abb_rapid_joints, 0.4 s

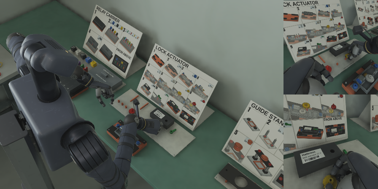R joints 13 0 -46 87 -27 -68 96, 521 31 12, 27 37 -89, 81 -59 0, 10, tips 18 29 106, 18 64 108, 7 43 74, -10 40 66, -21 39 59. L joints 6 82 -49 125 59 -12 47, 365 219 122, -11 -58 -81, -98 18 0, 14, tips 15 -26 125, 15 -67 126, 7 -44 74, -10 -40 66, -21 -39 60. Torso joints 847. Camera -113 -804 1388, 38 56 -73, 82 -57 -1
T_ROB_R: MoveAbsJ [13.0,-0.1,-45.6,86.5,-26.5,-68.2,96.5], vmax, fine, tool0;
T_ROB_R: g_MoveTo 9.8;
T_ROB_R: Set_thumb [17.8,29.1,106.3];
T_ROB_R: Set_index [17.5,64.5,108.0];
T_ROB_R: Set_middle [6.6,43.3,74.0];
T_ROB_R: Set_ring [-9.6,40.0,65.8];
T_ROB_R: Set_little [-21.1,39.2,59.5];
T_ROB_L: MoveAbsJ [6.4,81.6,-48.8,124.5,58.5,-12.4,47.3], vmax, fine, tool0;
T_ROB_L: g_MoveTo 13.9;
T_ROB_L: Set_thumb [15.4,-26.4,124.6];
T_ROB_L: Set_index [15.2,-67.2,125.6];
T_ROB_L: Set_middle [6.6,-43.5,73.8];
T_ROB_L: Set_ring [-9.8,-40.0,66.2];
T_ROB_L: Set_little [-21.1,-39.1,59.6];
Set_torso [846.7];

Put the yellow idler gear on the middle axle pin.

T_ROB_R: MoveAbsJ [12.8,-0.3,-45.6,85.8,-26.9,-67.5,96.9], vmax, fine, tool0;
T_ROB_R: g_MoveTo 8.3;
T_ROB_R: Set_thumb [17.8,31.1,106.3];
T_ROB_R: Set_index [18.0,62.3,107.9];
T_ROB_R: Set_middle [6.5,43.4,74.2];
T_ROB_R: Set_ring [-9.7,40.0,65.8];
T_ROB_R: Set_little [-20.9,39.1,59.5];
T_ROB_L: MoveAbsJ [6.5,81.6,-48.9,124.5,58.6,-12.4,47.3], vmax, fine, tool0;
T_ROB_L: g_MoveTo 13.5;
T_ROB_L: Set_thumb [15.7,-26.8,124.7];
T_ROB_L: Set_index [15.1,-67.0,125.5];
T_ROB_L: Set_middle [6.5,-43.7,73.4];
T_ROB_L: Set_ring [-9.8,-40.1,66.2];
T_ROB_L: Set_little [-20.8,-39.0,59.7];
